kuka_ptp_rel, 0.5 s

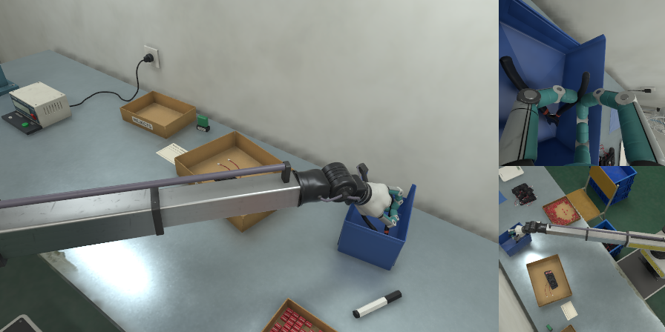R joints 40 274 277 4 -36 48, 969 -756 861, 65 -49 -59, -19 -85 49, 4, tips 0 -16 133, 5 4 131, -6 4 132. Torso joints 526. Camera 175 -826 1546, 64 44 -62, 59 -81 3

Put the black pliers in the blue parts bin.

PTP_REL {A1 0.04, A2 0.3, A3 0.3, A4 0.08, A5 0.21, A6 -0.09}
GRIP(1.2)
SET_thumb({thumb_x 0.0, thumb_y -1.4, thumb_z 1.5})
SET_index({index_x 0.1, index_y 1.0, index_z 0.6})
SET_middle({middle_x -0.4, middle_y 1.1, middle_z 0.2})
